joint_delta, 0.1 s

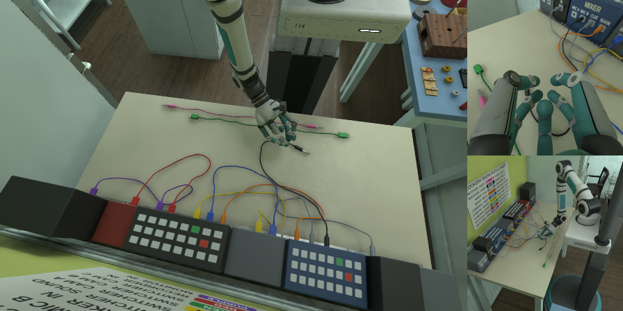R joints 43 59 133 -86 -55 129, 393 -28 85, 51 64 -57, 18 -73 -66, 25, tips 0 -28 146, 27 -9 147, 7 10 146, 12 -17 93, -11 -4 147. Torso joints 856. Base. Camera 762 -85 735, -39 -15 -91, -21 97 -7

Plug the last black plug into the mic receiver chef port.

R549506468345528533500t500500500i500500499m501501500r500500500l500500500 B500500500
